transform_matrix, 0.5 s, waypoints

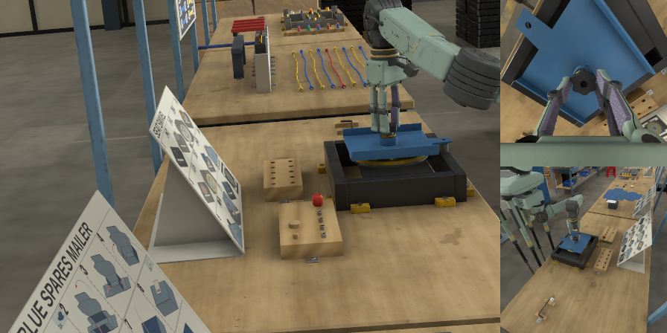R 599 -91 146, 0 0 -100, 73 68 0, 42. Base. Camera 857 1698 614, 4 -96 -29, -100 -1 -9
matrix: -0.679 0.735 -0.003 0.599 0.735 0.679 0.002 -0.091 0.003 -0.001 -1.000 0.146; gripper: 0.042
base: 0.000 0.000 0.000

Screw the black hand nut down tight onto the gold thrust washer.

matrix: -0.662 0.749 -0.002 0.600 0.749 0.662 0.003 -0.091 0.003 0.001 -1.000 0.147; gripper: 0.054
